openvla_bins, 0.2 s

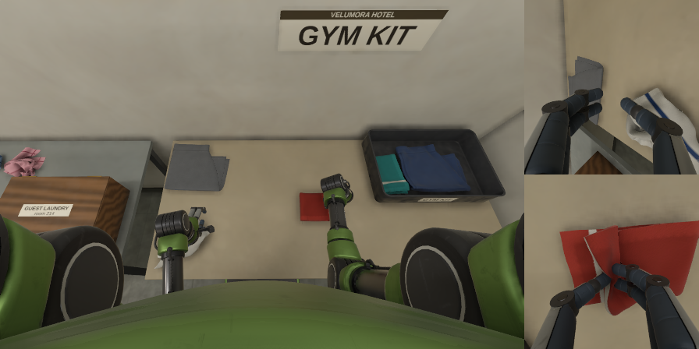R 318 140 1019, -6 44 90, -100 -3 -6, 1, tips 0 -9 143, 12 9 146, -12 10 145. L -235 166 861, 7 -20 98, 1 98 20, 25, tips 0 21 145, 12 -20 146, -12 -20 146. Base. Head 0 64. Camera 1028, 0 -44 -90

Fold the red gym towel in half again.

132 129 130 127 130 127 0 128 128 128 128 128 128 128 128 128 128 128 128 128 128 128 49 128 128 128 128 128 128 128 128 128 128 128 128 128 128
